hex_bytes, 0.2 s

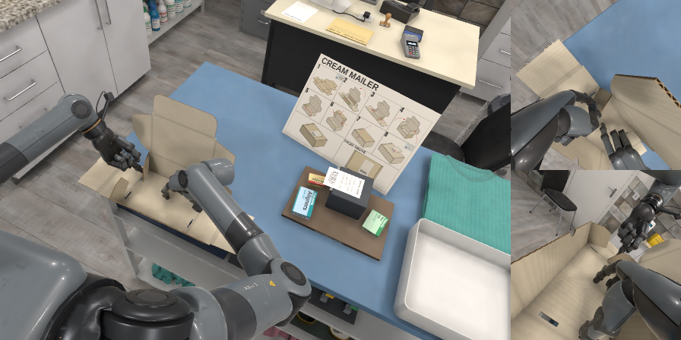R -109 889 580, 2 100 6, -91 -1 42, 51, tips 15 1 124, 28 93 124, 6 44 74, -13 40 65. L -229 803 642, 90 25 -34, 23 -97 -9, 0, tips 35 -78 95, 30 -112 120, 6 -40 64, -13 -38 59. Base. Camera 1767, 9 78 62, 99 -12 0

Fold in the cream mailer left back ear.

8008008008008008007EB80080080080080080080080080080080080084081B90D85E7F280EFFF80080080080280D7FF800800800800800800800800800
